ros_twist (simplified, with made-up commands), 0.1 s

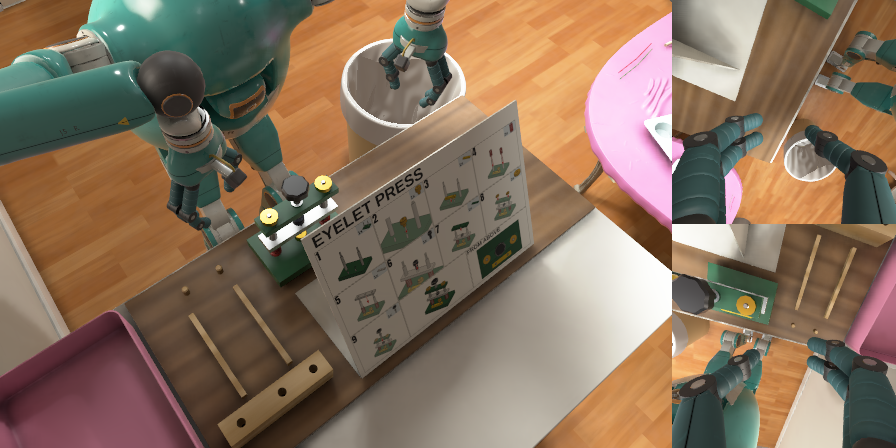R 386 -173 239, 0 0 -100, 33 -95 0, 52, tips 0 -35 146, 12 33 146, -12 33 147. L 374 231 214, 0 0 -100, -93 -37 0, 46, tips 0 32 145, 12 -31 146, -12 -31 146. Base. Camera 834 -287 900, -40 31 -86, 60 80 1

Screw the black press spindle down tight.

right_twist: {linear: {x: -0.038, y: -0.156, z: -0.037}, angular: {x: 0.02, y: 0.02, z: -0.08}}
right_gripper: {position: 0.052}
right_thumb: {thumb_x: 0.000, thumb_y: 0.000, thumb_z: 0.000}
right_index: {index_x: 0.000, index_y: 0.000, index_z: 0.000}
right_middle: {middle_x: 0.000, middle_y: 0.000, middle_z: 0.000}
left_twist: {linear: {x: 0.000, y: 0.000, z: 0.000}, angular: {x: 0.00, y: 0.00, z: 0.00}}
left_gripper: {position: 0.046}
left_thumb: {thumb_x: 0.000, thumb_y: 0.000, thumb_z: 0.000}
left_index: {index_x: 0.000, index_y: 0.000, index_z: 0.000}
left_middle: {middle_x: 0.000, middle_y: 0.000, middle_z: 0.000}
cmd_vel: {linear: {x: 0.000, y: 0.000}, angular: {z: 0.00}}
